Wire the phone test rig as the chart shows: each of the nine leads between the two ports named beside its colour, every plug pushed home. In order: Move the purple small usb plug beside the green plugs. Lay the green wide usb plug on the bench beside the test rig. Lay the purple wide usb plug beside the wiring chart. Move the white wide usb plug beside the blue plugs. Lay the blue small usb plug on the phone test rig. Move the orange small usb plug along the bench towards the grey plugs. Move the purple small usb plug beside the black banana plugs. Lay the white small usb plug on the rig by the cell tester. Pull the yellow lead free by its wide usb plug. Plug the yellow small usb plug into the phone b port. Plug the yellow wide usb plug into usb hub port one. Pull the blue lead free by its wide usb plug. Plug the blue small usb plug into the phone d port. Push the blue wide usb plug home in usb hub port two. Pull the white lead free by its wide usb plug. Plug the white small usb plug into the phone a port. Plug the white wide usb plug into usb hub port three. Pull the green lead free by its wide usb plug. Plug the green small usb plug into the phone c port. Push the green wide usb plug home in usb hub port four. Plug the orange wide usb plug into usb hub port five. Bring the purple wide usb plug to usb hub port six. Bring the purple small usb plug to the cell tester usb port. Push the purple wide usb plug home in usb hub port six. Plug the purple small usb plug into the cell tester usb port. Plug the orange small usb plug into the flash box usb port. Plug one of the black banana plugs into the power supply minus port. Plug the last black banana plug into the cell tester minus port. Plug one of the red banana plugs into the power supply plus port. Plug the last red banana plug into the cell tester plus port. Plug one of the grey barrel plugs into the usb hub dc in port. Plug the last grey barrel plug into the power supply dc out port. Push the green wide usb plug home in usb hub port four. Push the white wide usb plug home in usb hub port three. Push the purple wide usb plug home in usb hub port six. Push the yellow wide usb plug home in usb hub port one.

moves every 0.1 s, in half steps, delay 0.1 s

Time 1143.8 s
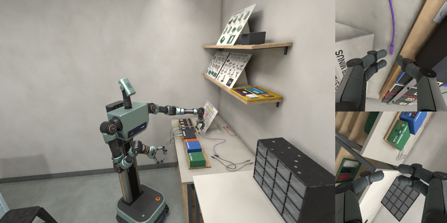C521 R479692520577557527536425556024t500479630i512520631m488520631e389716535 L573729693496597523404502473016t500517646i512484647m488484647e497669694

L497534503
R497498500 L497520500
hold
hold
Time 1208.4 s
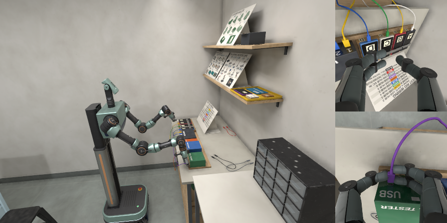C521 R521737551517599497486505599005t500488628i512509630m488511630e433691553 L505696705538571559486441580018t500518645i512483646m488483647e418700667

R518494500500500497500
hold
R517492502506500498500
R517490502517500499500
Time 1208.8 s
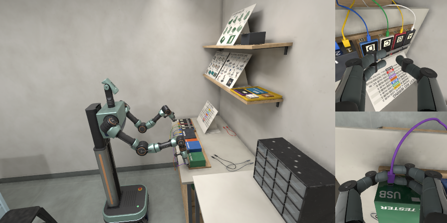C521 R521737551517598497486505599005t500488628i512509630m488511630e433691553 L505696705538571559486441580018t500518645i512483646m488483647e418700667

R518492500512500498500
R521494501493500498500
R523494502486500496500
R523492502497500497500
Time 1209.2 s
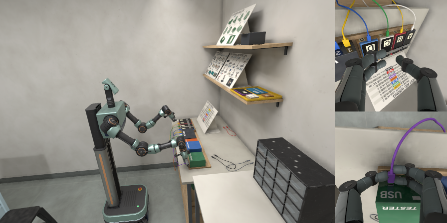C521 R521737551517599501486501599005t500488628i512509630m488511630e433691551 L505696705538571559486441580018t500518645i512483646m488483647e418700667

R523490502506500498500
R521490501
hold
hold
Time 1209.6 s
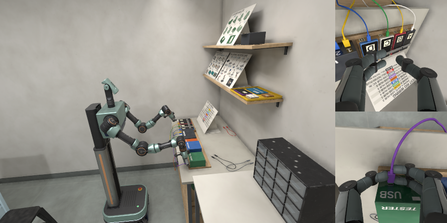C521 R521737551517599501485501599005t500488628i512509630m488511630e433691551 L505696705538571559486441580018t500518645i512483646m488483647e418700667

R520490502507502499500
R520490502512502498500
R521492501497500497500
R524494501483500496500
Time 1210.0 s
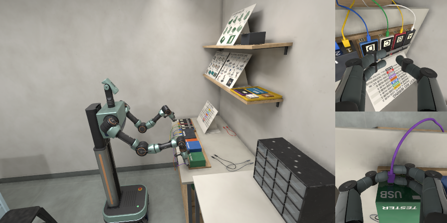C521 R521737551516599505486497599005t500488628i512509630m488511630e433690550 L505696705538571559486441580018t500518645i512483646m488483647e418700667

R524492504489500496500
R524490504503500497500
R521490501507500499500
hold
